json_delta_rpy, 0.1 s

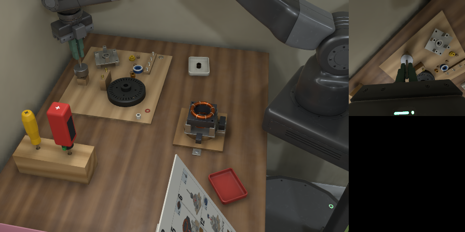R 731 268 923, 0 0 -100, -17 -98 0, 8. Camera -86 896 1633, 42 -58 -70, -81 -59 1

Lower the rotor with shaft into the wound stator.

{"arm": {"position": {"x": -6.3, "y": -0.6, "z": 19.5}, "grip": 0.00}}
